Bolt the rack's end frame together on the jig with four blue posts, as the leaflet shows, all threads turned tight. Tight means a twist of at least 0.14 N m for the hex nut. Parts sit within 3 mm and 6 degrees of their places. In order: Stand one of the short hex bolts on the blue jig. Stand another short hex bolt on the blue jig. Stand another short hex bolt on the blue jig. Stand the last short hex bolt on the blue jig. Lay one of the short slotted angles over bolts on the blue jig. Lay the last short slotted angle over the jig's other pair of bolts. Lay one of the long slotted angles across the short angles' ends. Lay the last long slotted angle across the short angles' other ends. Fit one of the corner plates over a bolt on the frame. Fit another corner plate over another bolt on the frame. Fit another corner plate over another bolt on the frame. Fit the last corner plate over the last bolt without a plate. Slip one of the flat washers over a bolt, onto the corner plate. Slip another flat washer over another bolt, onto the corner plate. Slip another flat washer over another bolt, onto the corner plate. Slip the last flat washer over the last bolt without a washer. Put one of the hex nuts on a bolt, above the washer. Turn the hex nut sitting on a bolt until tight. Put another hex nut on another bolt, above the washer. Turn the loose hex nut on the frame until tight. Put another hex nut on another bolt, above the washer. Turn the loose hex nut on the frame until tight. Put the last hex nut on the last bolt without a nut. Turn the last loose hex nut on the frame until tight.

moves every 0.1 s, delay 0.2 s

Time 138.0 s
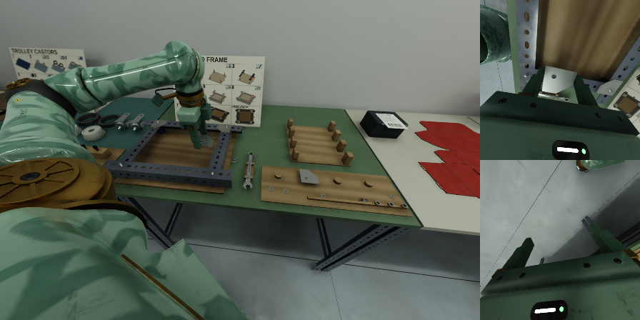C546 R619567193500600499427500568110e583505131 L466586351501600500513500599057e401542327 E542546

L442499494
L443499491
L444500488
L444500487e481497451
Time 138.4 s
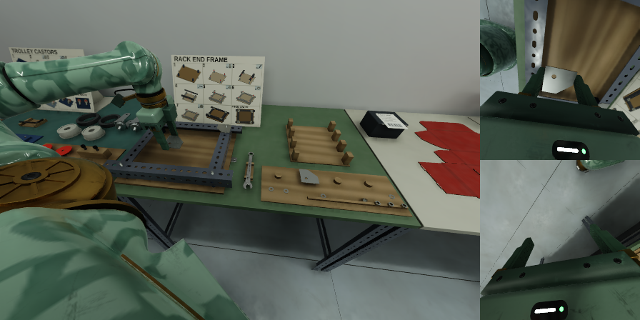C546 R619567193500600499427500568110e583505131 L442587349501600500513500599057e385534307 E542546

L444500487e485502454
L446500487e489504458
L451501488e493505464
L467507492
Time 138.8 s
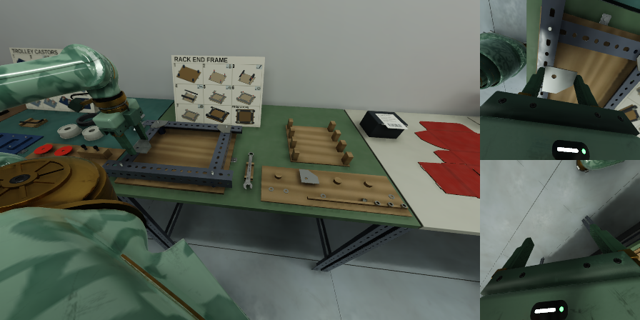C546 R620567193500600499427500568110e583506131 L418587345501600500513500599057e377532287 E542546

L483512496
L494509499
hold
hold
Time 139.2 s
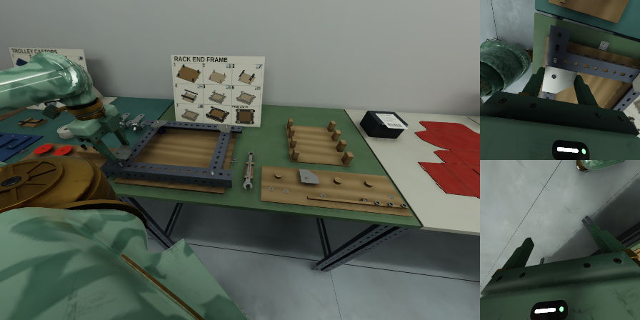C546 R619567193500600499427500568110e583505131 L406590342500600500513500599057e375534276 E542546

hold
L500500500
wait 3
L495504499
L490509499500499500500
L490514499
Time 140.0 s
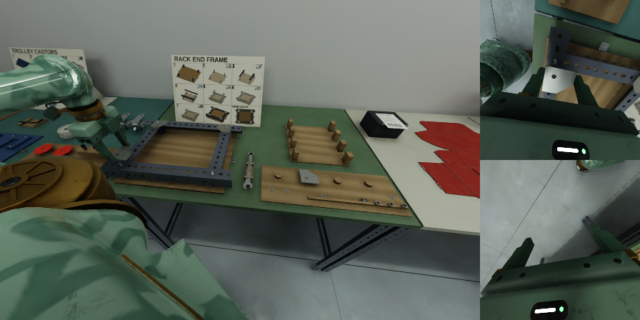C546 R619567193500600499427500568110e583505131 L406591342500600500513500599057e375535276 E542546

L494516500
L498514500e499510500
L500511500
L500508500
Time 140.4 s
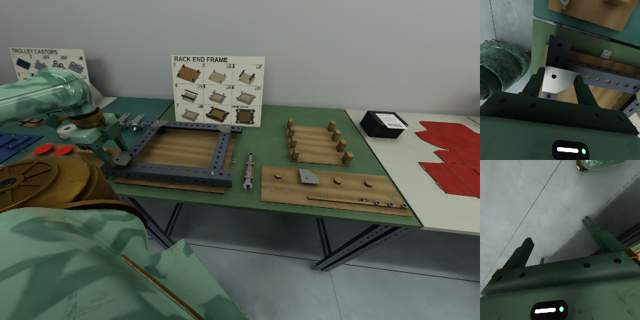C546 R620567193500600499427500568110e583505131 L403597342500600500512500599057e374537275 E542546

L500507499
L500506500
L500506500
hold
